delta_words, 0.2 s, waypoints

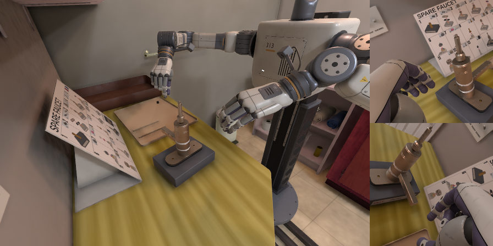R -91 265 647, -6 99 -11, -16 -12 -98, 16, tips 15 24 125, 16 68 125, 6 43 75, -10 41 66, -22 39 60. L 121 252 395, -35 89 29, 92 27 30, 60, tips 15 -9 124, 21 -84 126, 4 -84 126, -12 -85 121, -28 -87 109. Base. Camera 1314, -3 54 84, 100 6 0

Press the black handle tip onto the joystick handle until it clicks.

R left 18 down 24 away 54 tipaway 1 cw 3 tipright 1 close 5t500503499i500496499m500501500r500500499l500500500 L right 0t500499500i500500500m500500500r500500500l500500501 B500501500
